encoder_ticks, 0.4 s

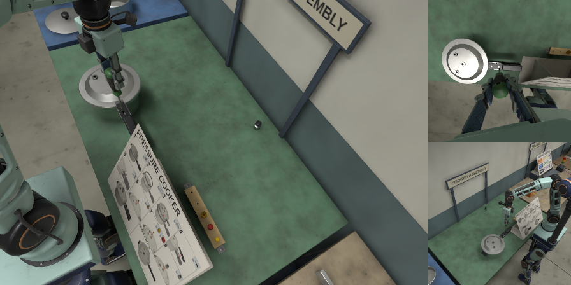R joints -31 10 19 106 -3 66 30, 315 310 1170, -1 0 -100, 34 -94 0, 30. Torso joints 443. Base. Camera 246 -271 1767, 32 39 -86, 86 -49 10
1700,2161,2259,3249,2013,2795,2394,30,443,0,0,2048

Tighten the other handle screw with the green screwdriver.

1698,2155,2254,3256,2018,2789,2440,21,443,0,0,2048
